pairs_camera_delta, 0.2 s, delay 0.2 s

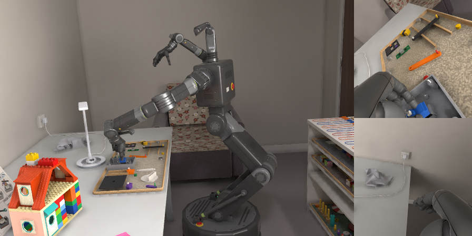R -107 -384 2457, -5 99 -16, -95 0 30, 96, tips 15 -12 123, 21 106 124, 4 106 125, -13 107 122, -28 104 102. L -295 213 1863, 7 97 25, -7 26 -96, 2, tips 16 -36 124, 17 -61 125, 6 -45 62, -10 -43 56, -22 -42 51. Base. Camera 696, -7 -97 -24

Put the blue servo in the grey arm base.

R: position x=+0 y=+0 z=+0 rotation rx=-0.1 ry=+0.0 rz=+0.0 | L: position x=+1 y=+3 z=+1 grip=-2 thumb thumb_x=+4 thumb_y=-27 thumb_z=-12 index index_x=+4 index_y=+26 index_z=-12 middle middle_x=+0 middle_y=+0 middle_z=+0 ring ring_x=+0 ring_y=+1 ring_z=+0 little little_x=+0 little_y=+0 little_z=+0
